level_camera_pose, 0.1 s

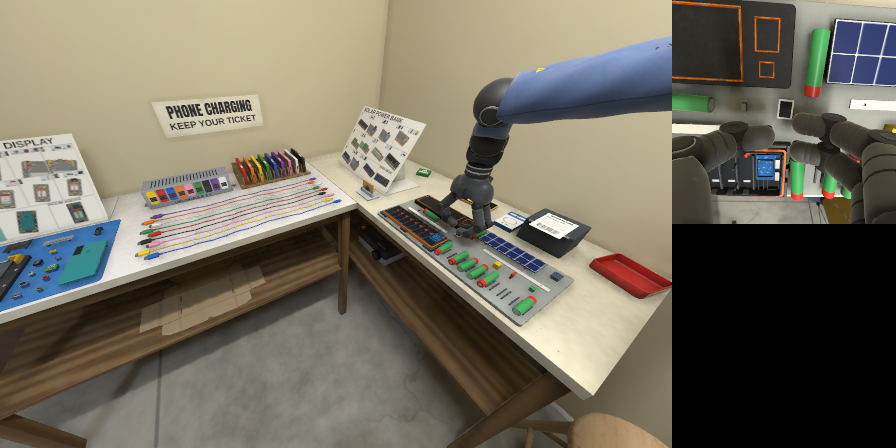R 370 432 547, 3 100 -2, 48 -3 -87, 14, tips 0 -20 157, 15 16 159, -15 17 159. Camera 476, 0 60 80, 100 0 0
R593608387503600498548497413014t500500500i500500500m500500500

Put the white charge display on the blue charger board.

R594610388502600498532498405013t500500501i500500501m500500501
